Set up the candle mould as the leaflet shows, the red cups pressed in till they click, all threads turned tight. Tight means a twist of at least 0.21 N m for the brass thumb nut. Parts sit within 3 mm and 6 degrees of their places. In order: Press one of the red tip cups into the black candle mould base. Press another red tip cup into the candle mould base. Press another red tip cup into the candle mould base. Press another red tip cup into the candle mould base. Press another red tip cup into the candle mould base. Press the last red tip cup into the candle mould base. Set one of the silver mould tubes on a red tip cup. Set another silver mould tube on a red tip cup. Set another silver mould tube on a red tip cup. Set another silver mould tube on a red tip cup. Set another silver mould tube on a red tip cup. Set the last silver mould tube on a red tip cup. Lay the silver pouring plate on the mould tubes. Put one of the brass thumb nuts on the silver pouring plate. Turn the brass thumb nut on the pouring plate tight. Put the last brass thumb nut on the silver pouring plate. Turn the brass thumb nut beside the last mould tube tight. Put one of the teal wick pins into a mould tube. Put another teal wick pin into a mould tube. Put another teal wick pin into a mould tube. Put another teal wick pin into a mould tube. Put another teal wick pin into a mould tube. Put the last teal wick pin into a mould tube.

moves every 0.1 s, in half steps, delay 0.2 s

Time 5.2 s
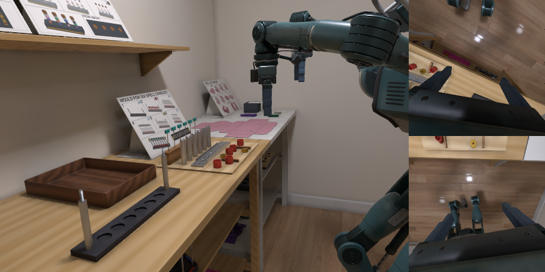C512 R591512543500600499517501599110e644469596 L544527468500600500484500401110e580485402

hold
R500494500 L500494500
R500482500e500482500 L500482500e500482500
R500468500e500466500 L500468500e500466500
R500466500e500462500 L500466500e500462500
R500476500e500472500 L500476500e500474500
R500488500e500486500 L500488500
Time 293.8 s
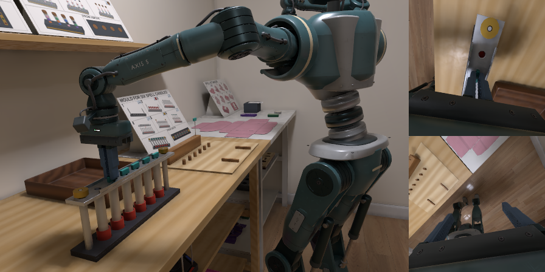C512 R595485600499600500580501560110e670442601 L443553416500600502409499541007e516479406

L498500499
hold
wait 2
L499498498500500500510
L499498498500500500507
L502500499
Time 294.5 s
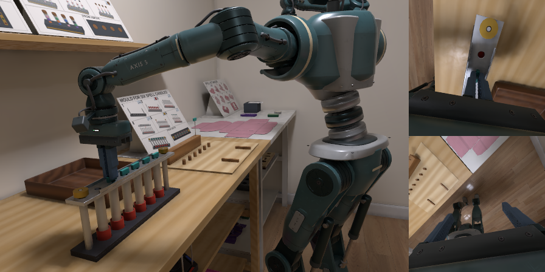C512 R595485600499600500580501560110e670442601 L443553416500600502409500541007e515479406

hold
L502488508500500500510
L505468524
L511464551
L519478582
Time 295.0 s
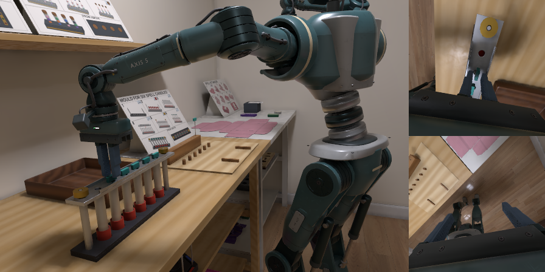C512 R595484600499600500580501560110e670442601 L443551417500600502409500541023e516478406

L525492601500498500500e498504501
L526498605e491508505
L526498605e481502512
L526496605
L526496605
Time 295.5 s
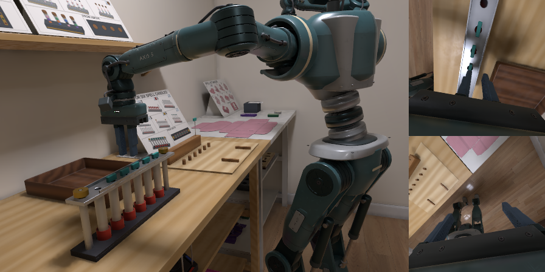C512 R595485600499600500580501560110e670442601 L449546441500600501408500540024e516477406

L526498605
L525498603500500500503
L524496606
L525496603
L526496605
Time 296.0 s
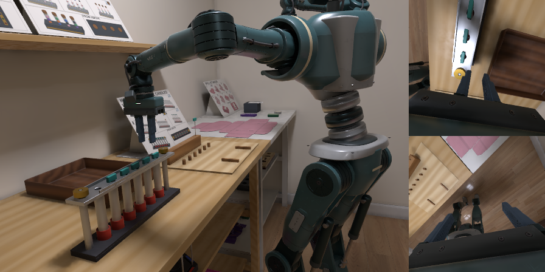C512 R595484600499600500580501560110e670442601 L456545470500600501408500540027e506479412

L525496603
L526498605500498500500
L526498605
L526496605
L525496603
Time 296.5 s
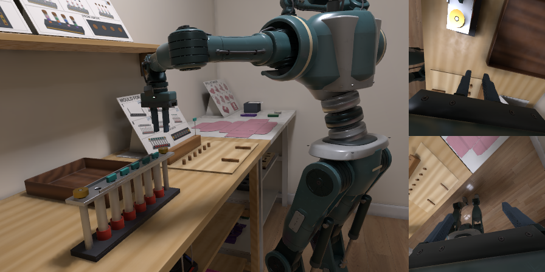C512 R595484600499600500580501560110e670442601 L463544500500600501408500540027e492484427

L526498605e462516589
L523496604e469512591
L524496606e475508596
L526498605
L525496603
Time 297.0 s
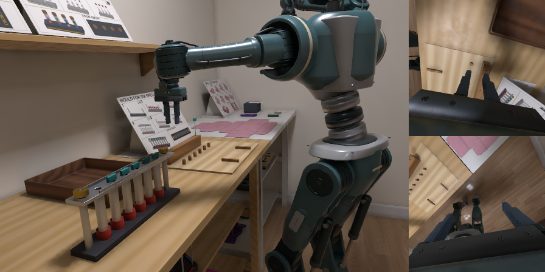C512 R595485600499600500580501560110e670442601 L470543529500600500408500540027e481489451

L525496603
L526496605
L526496605501498502500
L525496603
L525496603
